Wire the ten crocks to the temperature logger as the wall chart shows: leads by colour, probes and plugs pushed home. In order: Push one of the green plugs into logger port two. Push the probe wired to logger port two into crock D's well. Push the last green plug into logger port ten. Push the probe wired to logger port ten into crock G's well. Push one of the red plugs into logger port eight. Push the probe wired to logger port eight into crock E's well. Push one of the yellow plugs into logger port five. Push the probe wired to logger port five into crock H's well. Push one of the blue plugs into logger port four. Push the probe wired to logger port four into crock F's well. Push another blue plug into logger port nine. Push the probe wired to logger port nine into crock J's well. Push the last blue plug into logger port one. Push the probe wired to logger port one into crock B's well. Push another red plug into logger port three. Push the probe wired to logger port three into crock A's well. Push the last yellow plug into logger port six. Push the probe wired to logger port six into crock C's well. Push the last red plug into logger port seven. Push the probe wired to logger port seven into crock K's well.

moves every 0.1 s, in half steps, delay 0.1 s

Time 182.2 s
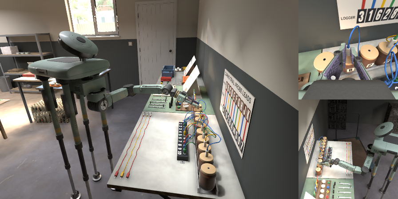C522 R578634549585540465461501408011e445622609

hold
hold
hold
hold
R491494504
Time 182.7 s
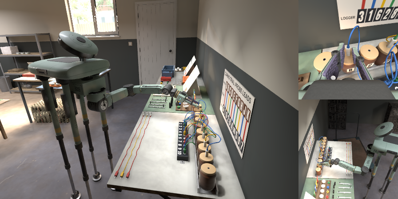C522 R578634549585540465461501408020e445622609

R474486512
R453476521e456486525
R438470525e445484528
R434470520502506505500
R436478506504518513500
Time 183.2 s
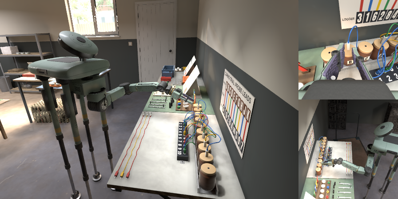C522 R567628554585540465461501408020e437620614

R433484482506526519500
R427486454510530521500e487476504
R425488431512532520500e498468499
R425492418513530518500e507466495
R429494410512528515500e516466490
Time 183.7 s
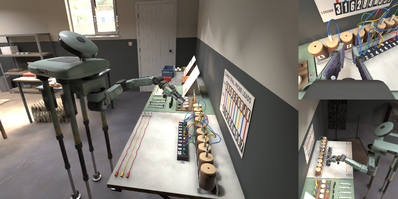C522 R548624544567556451440500420020e430613616

R434498409511526514500e522466487
R434500409512524513500e526466484
R436502410512522513500e530468481
R437502408512520511500e534466477
R439504409511520510500e536464473
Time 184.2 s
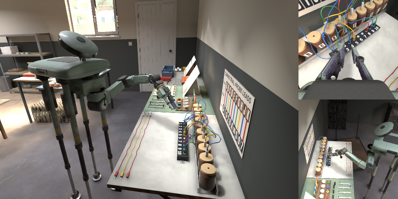C522 R529624516546570445423501436020e438602611

R440504410511520510500e539464471
R439506409512520508500e542462465
R439508409512520508500e545464460
R439510409512520508500e548464455
R438510410512520508500e550466449
